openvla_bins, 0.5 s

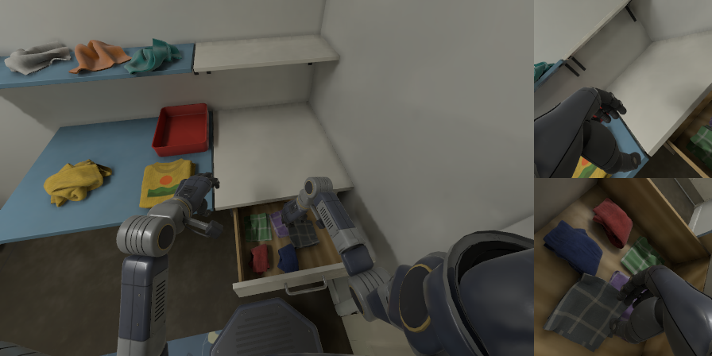R 121 178 809, 31 48 82, -93 33 16, 28, tips 15 25 125, 21 68 125, 4 68 125, -13 69 122, -27 71 109. L -159 58 578, 6 31 95, -16 94 -30, 63, tips 14 -8 124, 21 -85 126, 4 -86 125, -13 -86 122, -27 -88 109. Base. Head -10 52. Camera 1412, -1 -61 -79

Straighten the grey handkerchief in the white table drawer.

133 137 136 124 117 136 75 128 128 128 128 128 128 128 128 128 128 128 128 128 128 128 128 128 128 128 128 128 166 128 128 128 128 128 128 128 128 128 128 128 128 128 128 128 128 128 128 128 128
